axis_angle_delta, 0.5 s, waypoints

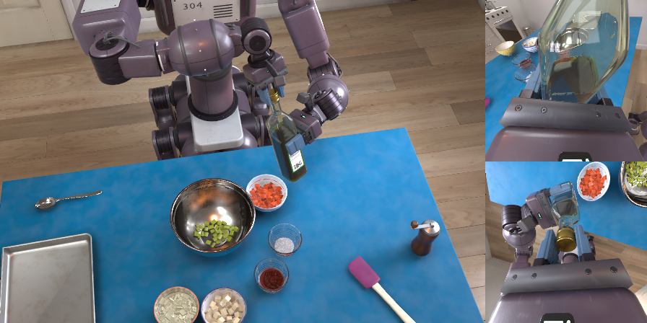R 554 125 317, 27 20 -94, 44 -90 -7, 31. L 599 150 168, 53 -84 -12, -82 -47 -32, 61. Camera 1526 -76 1431, -57 7 -82, 15 99 -2

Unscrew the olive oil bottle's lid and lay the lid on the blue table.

right position: -0.1 0.0 0.2; rotation: -0.25 -0.20 0.95 44.2; gripper: 0.0
left position: 0.0 -0.1 0.2; rotation: 0.33 -0.50 -0.80 0.3; gripper: 5.1
